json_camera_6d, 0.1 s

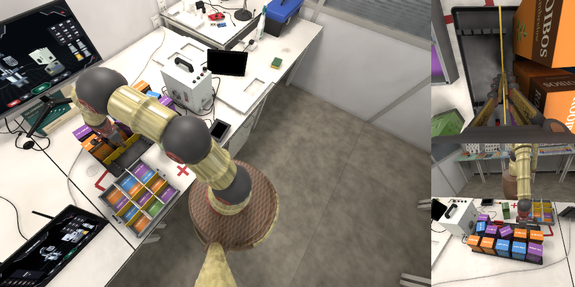R -534 6 993, -7 40 91, -79 -58 20, 2. Base. Camera 955, 1 -45 -89
{"arm": {"position": [-0.534, 0.006, 0.993], "rotation": [-0.613, 0.705, -0.356, -0.787, -0.584, 0.199], "gripper": 0.002}, "base": [0.000, 0.000, 0.000]}

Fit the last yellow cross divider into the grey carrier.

{"arm": {"position": [-0.534, -0.004, 0.972], "rotation": [-0.613, 0.705, -0.357, -0.787, -0.588, 0.188], "gripper": 0.000}, "base": [0.000, 0.000, 0.000]}
